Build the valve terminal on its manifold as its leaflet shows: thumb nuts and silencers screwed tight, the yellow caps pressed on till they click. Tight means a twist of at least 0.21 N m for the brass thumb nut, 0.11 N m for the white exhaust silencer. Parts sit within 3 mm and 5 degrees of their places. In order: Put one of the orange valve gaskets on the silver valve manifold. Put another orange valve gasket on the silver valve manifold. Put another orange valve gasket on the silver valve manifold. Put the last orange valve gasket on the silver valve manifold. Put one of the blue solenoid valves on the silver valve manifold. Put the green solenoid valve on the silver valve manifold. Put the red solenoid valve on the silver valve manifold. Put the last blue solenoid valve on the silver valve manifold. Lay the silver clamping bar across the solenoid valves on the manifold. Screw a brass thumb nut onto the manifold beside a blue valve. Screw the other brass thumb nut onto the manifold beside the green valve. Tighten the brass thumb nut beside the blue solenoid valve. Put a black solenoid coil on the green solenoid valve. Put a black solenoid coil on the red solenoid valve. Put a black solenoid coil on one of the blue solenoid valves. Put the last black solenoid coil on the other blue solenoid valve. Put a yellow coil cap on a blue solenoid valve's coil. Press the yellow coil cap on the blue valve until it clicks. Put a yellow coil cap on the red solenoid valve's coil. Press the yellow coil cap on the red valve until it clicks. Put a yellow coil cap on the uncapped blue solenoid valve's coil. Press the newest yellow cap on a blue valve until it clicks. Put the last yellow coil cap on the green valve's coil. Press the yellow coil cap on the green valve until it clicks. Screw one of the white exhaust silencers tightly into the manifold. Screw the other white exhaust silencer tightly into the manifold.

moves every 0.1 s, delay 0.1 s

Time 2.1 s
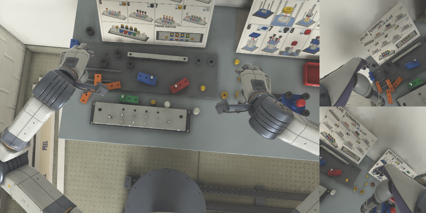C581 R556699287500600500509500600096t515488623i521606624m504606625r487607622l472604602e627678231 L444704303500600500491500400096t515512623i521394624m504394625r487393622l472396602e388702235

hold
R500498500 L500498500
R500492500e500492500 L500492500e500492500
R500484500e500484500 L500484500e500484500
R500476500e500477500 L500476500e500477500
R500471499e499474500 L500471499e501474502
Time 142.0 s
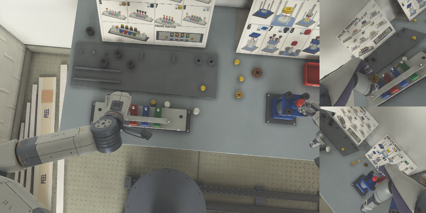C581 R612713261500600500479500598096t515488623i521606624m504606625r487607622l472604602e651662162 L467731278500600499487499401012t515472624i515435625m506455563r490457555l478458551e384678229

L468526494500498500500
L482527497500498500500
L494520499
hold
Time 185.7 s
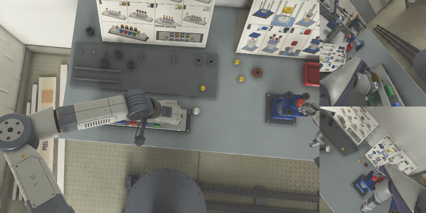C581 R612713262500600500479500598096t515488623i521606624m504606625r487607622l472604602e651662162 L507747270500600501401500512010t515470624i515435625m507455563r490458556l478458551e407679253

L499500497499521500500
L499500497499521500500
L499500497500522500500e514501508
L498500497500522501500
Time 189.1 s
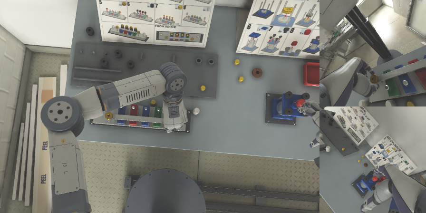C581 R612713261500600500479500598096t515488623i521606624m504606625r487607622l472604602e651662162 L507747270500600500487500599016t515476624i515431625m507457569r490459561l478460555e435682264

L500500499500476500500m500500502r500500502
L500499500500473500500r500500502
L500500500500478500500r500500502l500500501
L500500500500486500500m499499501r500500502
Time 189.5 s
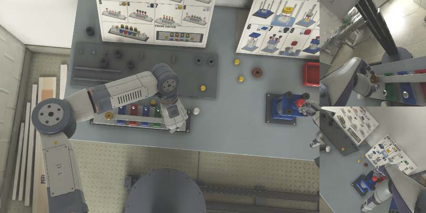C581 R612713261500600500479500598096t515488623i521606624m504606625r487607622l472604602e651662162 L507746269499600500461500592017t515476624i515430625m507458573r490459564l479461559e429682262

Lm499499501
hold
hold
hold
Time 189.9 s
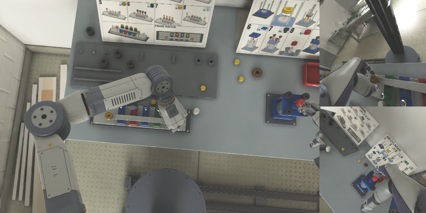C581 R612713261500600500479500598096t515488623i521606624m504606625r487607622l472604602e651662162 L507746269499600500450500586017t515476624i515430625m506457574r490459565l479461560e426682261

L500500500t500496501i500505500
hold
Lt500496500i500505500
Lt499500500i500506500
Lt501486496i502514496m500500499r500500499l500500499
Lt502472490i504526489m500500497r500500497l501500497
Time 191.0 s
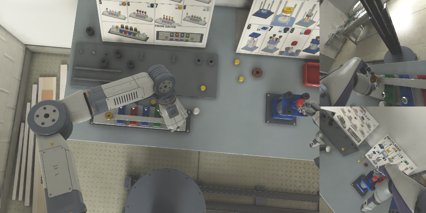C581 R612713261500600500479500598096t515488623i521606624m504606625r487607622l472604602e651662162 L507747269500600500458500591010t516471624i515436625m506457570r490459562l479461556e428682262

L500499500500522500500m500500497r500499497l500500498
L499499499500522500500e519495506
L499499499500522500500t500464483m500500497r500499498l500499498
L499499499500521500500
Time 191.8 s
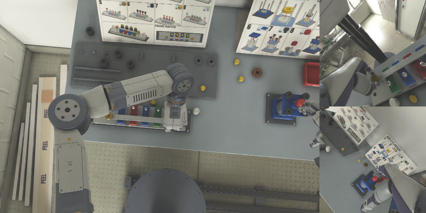C581 R612713262500600500479500598096t515488623i521606624m504606625r487607622l472604602e651662162 L507747270500600500507500600010t518471624i515436625m506456564r490458557l479460552e440681266

L500499500500507500500
L499500500500508500500
L499500499500513500500
L499499499500517500500
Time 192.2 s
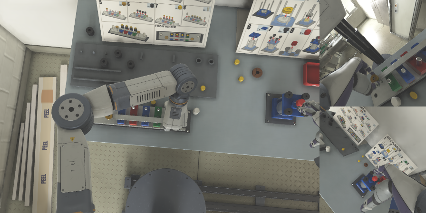C581 R612713262500600500479500598096t515488623i521606624m504606625r487607622l472604602e651662162 L507747270500600500517500599010t519471624i515436625m506455563r490458556l478459551e442680266

L500499499500516500500e512493503
L499500500500512500500t497464483i507535482l500499499
L499499500500509500500
L499499500500508500500
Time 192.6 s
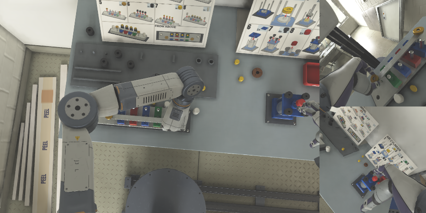C581 R612713262500600500479500598096t515488623i521606624m504606625r487607622l472604602e651662162 L507746269500600500535500594010t520471624i515436625m506455563r490458556l478459551e446679267

L499499500500508501500
L500500500500507501500
Lt495464484r500499500
L500499499
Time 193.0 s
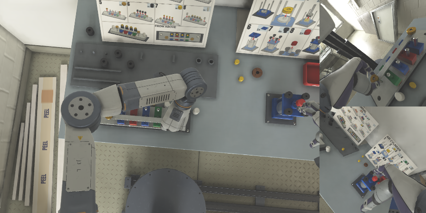C581 R612713262500600500479500598096t515488623i521606624m504606625r487607622l472604602e651662162 L507747270500600500544501590010t519471624i515436625m506455563r490458556l478458551e448678267

hold
L503499498500501499500
hold
hold
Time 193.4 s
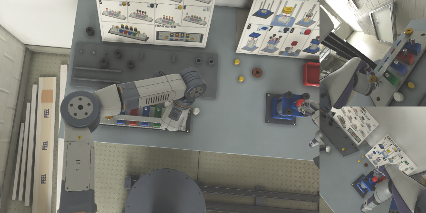C581 R612713262500600500479500598096t515488623i521606624m504606625r487607622l472604602e651662162 L506747270499600500545500589009t516470624i516437625m506455563r490457556l478458550e448678267

Lt499481494i503519494
Lt499500500i500501500
L504498497t500502500i500498500
Lt499504500i500496500
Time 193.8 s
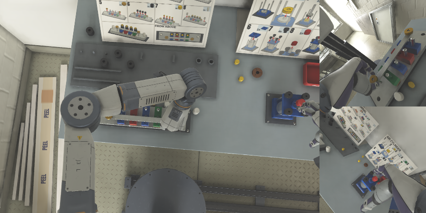C581 R612713262500600500479500598096t515488623i521606624m504606625r487607622l472604602e651662162 L506746270500600500545500589012t517472624i516436625m506455563r490457556l478458550e448678267

hold
hold
Li500500499
Li500501500
hold
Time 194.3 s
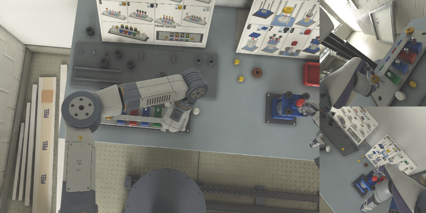C581 R612713261500600500479500598096t515488623i521606624m504606625r487607622l472604602e651662162 L507746269500600500546500589017t516475624i516433625m506455563r490457556l478458550e448678267

L500500500500497500500
L500500500500491500500
L499501500500481500500
L499501500500471500500
L499500500500464500500e474504496
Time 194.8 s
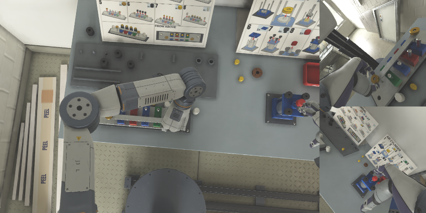C581 R612713261500600500479500598096t515488623i521606624m504606625r487607622l472604602e651662162 L507746269500600500535500594016t516476624i516433625m506455563r490457556l478458550e446679267

L499500501500461500500
L500500501500461500500t500501500m500501502r500501502l500501501
L500501500500461499500i500499500m500501503
L500500500500466499500e469501491
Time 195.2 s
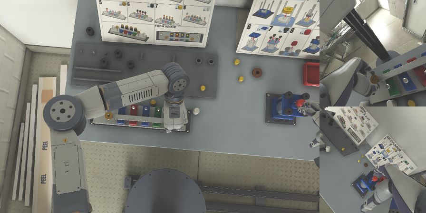C581 R612713261500600500479500598096t515488623i521606624m504606625r487607622l472604602e651662162 L507746269499600500487500599016t516476624i516433625m506456563r490457556l478458551e435681265

L499500500500474500500m500500502r500500502l501500501
L500500500500484500500m500500504r500501504l501502503
Li499499500m500500506r500501505l501501505
Lt499499500m500500506r500500503
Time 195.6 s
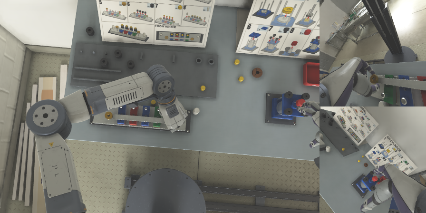C581 R612713261500600500479500598096t515488623i521606624m504606625r487607622l472604602e651662162 L507746269499600500452500588017t516476624i516432625m506456567r490458559l478460553e426681262

Lm500500504r500500502l500500502
Lr500500502l500500502
Lt500495500i500505500m500500502r500502503l500501503
Lr500501503
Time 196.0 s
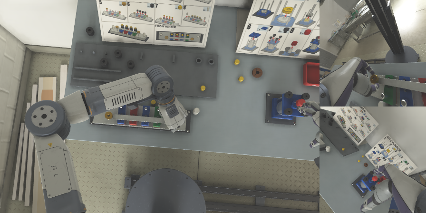C581 R612713261500600500479500598096t515488623i521606624m504606625r487607622l472604602e651662162 L507746269500600500450500587017t515475624i515431625m506457573r490459564l478461557e426682262

Lt500495500i500505500
Lt501494499i501506499
L500500500500499500500t502480494i503520494m500500498r500500498l501499498
Lt504467487i506532486m500500497r500500497
L500500500500501500500t504463484i506535483m500500497l501499497
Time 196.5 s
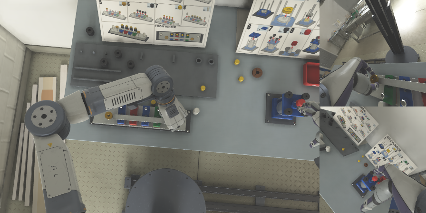C581 R612713261500600500479500598096t515488623i521606624m504606625r487607622l472604602e651662162 L507746269500600500450500586011t515472624i515435626m506457573r490460565l479461558e426682261

L500500500500508500500t504463483i507536482m500500497r500500497l501500498
L501499500500515500500m500500497r500500497l501500498
L501499500500520500500t502467486i506533485m500500497l500500498
L501499500500522500500t502464484i507536482m500500497r500500497l500500498
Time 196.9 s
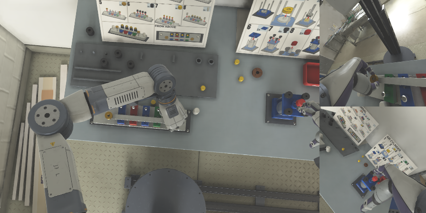C581 R612713262500600500479500598096t515488623i521606624m504606625r487607622l472604602e651662162 L506746269500600500461500592009t518471624i515436625m506457569r490460562l479460555e428682262

L500500500500522500500m500500497l500500498e519496506
L500500499500522500500t498464484m500500497r500499497l500499498
L500500499500522500500m500500497r500499497l500499498
L499500499500521500500
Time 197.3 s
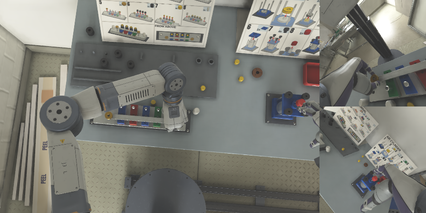C581 R612713262500600500479500598096t515488623i521606624m504606625r487607622l472604602e651662162 L507746269500600500488500599009t521471624i515436625m507457566r490459558l479460553e435681264

L500500500501516501500
L502499500501512500500t496464483m500499498r500499499l500499499
L504499500500508500500
L504499500500507500500
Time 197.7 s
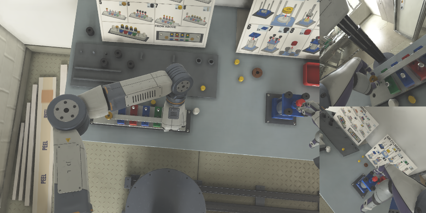C581 R612713261500600500479500598096t515488623i521606624m504606625r487607622l472604602e651662162 L506746269500600500509500600008t520469624i515437625m507456563r490458557l478459551e439681265

L504499500500507500500t496466484m500499500r499499499
L504499499500508500500
L504499499500513500500
L504499499501517499500t494466484i507535482e513494503
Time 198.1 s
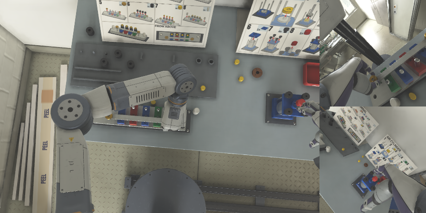C581 R612713262500600500479500598096t515488623i521606624m504606625r487607622l472604602e651662162 L505746270499600500518501598007t521469624i516438625m507455563r490457556l478458551e442681266

L503500499500497500500e499500500
hold
L504499499
hold
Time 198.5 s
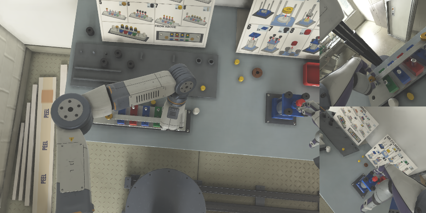C581 R612713262500600500479500598096t515488623i521606624m504606625r487607622l472604602e651662162 L504747270497600500519501598000t517465623i517445623m507455563r489457556l478458551e442680266

Lt501474487i504523487
hold
Lt500476489
Lt498488495i502513494m500500502r500501502l500501501
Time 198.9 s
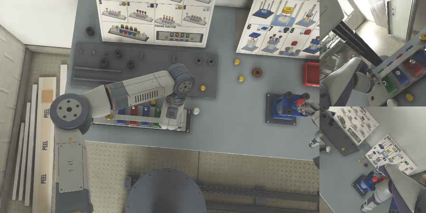C581 R611713262501600500479500598096t515488623i521606624m504606625r487607622l472604602e651662162 L503747270498600500519501598000t520457621i518448622m507455563r489457556l478458551e441680266

Lt496508502i499494501m500501506r501502506l501502505
L509498498t495520503i497482503m500503509r501503507l501503506
Lt494521503i496480503m500502508r500501507l501501507
Lt491522503i496481502m499500506
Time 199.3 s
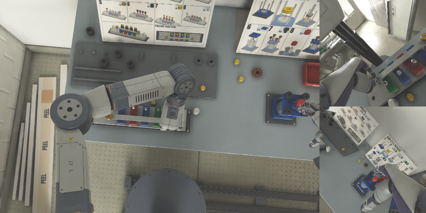C581 R612713261500600500479500598096t515488623i521606624m504606625r487607622l472604602e651662162 L504746270499600500519501598004t521467623i517438625m507457570r490460562l479461556e441680266

Lt493512500i498493500m500500502r500500502l500500502
Lt499503500i500499500m500499502r500500502l500500501
Lt501498500i501503500r500500501
Lt502496500
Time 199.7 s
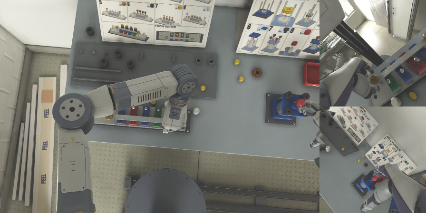C581 R612713261500600500479500598096t515488623i521606624m504606625r487607622l472604602e651662162 L506746269499600500519501598025t513482624i515426625m507457574r490460566l478461559e442680266

Lt501497500i500502500
hold
hold
hold
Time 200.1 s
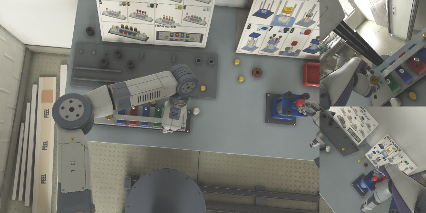C581 R612713261500600500479500598096t515488623i521606624m504606625r487607622l472604602e651662162 L506746269499600500519501598021t515478624i515429626m507456575r490460566l478461560e442680266

L500500500500493500500
L501500500500484500500
L501500501500472500500
L501500501501464499500
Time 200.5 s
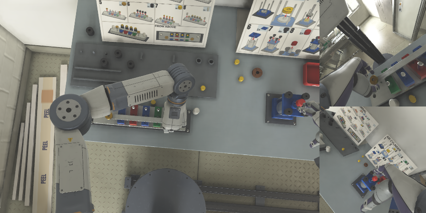C581 R612713261500600500479500598096t515488623i521606624m504606625r487607622l472604602e651662162 L506746269499600499506501600021t515478624i515429626m507456575r490460566l478461560e440681266

L500500501501458499500e465502491
L500500500501457499500
L501500500500457499500
L501500499500459499500
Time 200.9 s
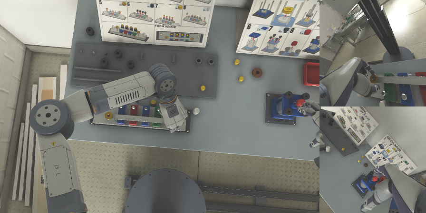C581 R612713261500600500479500598096t515488623i521606624m504606625r487607622l472604602e651662162 L506746270499600500453499588021t515478624i515429626m507456575r490460566l478461560e428682262

L501499500500466499500e471498488
L501500500500476499500
L501500500500487499500
hold
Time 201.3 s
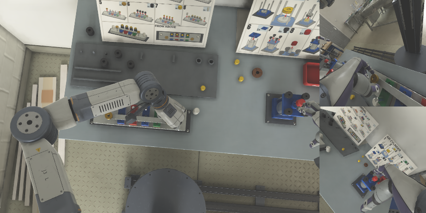C581 R612713261500600500479500598096t515488623i521606624m504606625r487607622l472604602e651662162 L507746270500600500421500562021t515478624i515429626m507456575r490460566l478461560e417682258

hold
L499500500500500500500
hold
hold
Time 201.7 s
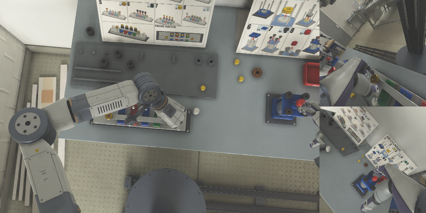C581 R612713261500600500479500598096t515488623i521606624m504606625r487607622l472604602e651662162 L507746270500600500420500560021t515478624i515429626m507456575r490460566l478461560e416682257

hold
hold
hold
L500501501
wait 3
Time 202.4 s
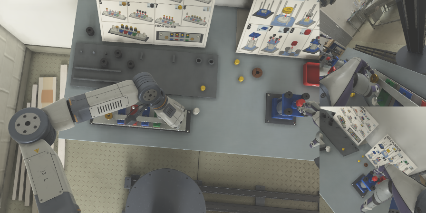C581 R612713261500600500479500598096t515488623i521606624m504606625r487607622l472604602e651662162 L507746270500600500420500560021t515478624i515429626m507456575r490460566l478461560e416682257

Lt500496500i500506500
hold
Lt500496500i500506500
Lt500496500i500501500
L500500500t500496500
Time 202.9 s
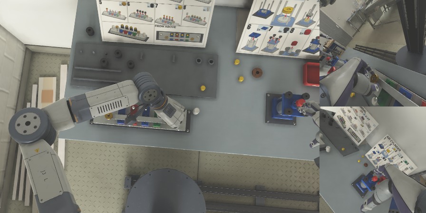C581 R612713261500600500479500598096t515488623i521606624m504606625r487607622l472604602e651662162 L507746270500600500420500560015t515475624i515432626m507456575r490460566l478461560e416682257

Lt500496500
Lt500499500i500503499
Lt501487496i502517495m500500498r500500499l500500499
Lt503473490i505530489m500500497r500500497l501500497
Lt504464483i507537482
L500500500500501500500t504465484m500500497r500500497
L500500500500507500500t504464484i507536483m500500497r500500497l501500498
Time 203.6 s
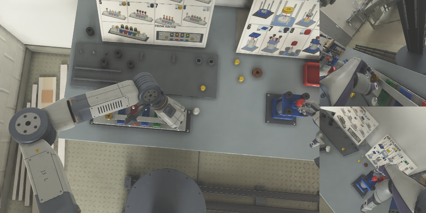C581 R612713261500600500479500598096t515488623i521606624m504606625r487607622l472604602e651662162 L507747270500600500420500560010t515471624i515435625m507456572r490460564l479461557e416682257

L500499500500515500500t505465484m500500497l501500498
L500500500500520500500m500500497r500500497l500500498
L500500500500521500500m500500497r500500497l500500498
L499500499500521500500
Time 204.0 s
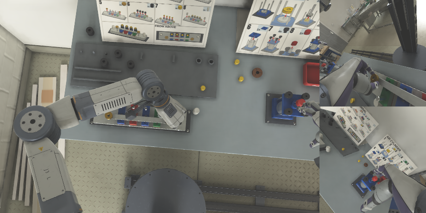C581 R612713262500600500479500598096t515488623i521606624m504606625r487607622l472604602e651662162 L507747270501600500430500572010t518470624i515435625m507456569r490460561l479461555e419683259

L499500499500521501500t499466484i507537482m500500497r500499497l500499498e518496508
L499500498500522501500
L499500499500521501500t496466485m500500497l500499498
L498500499500517500500
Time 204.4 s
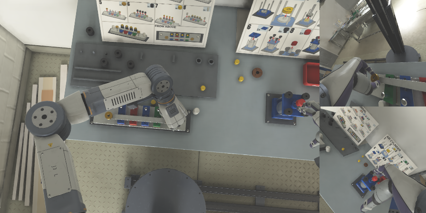C581 R612713262500600500479500598096t515488623i521606624m504606625r487607622l472604602e651662162 L507747270500600500453500588009t521470624i515435625m507456565r490460557l479460553e426683261

L498500499500512500500m500499498r500499499l500499499
L500499501501508500500
L502500501501507501500
L502500501501507500500t497466484r499498499
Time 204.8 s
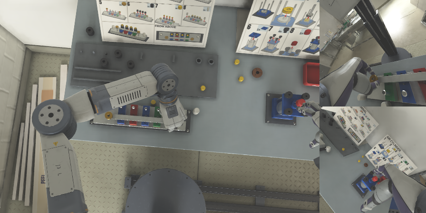C581 R612713261500600500479500598096t515488623i521606624m504606625r487607622l472604602e651662162 L506747269501600499469501595009t519469624i515436625m507455563r490459556l478459551e430683263

L502500501500508500500
L502499501500513500500
L502500501500517500500t495467485
L504499502501515500500e515495505
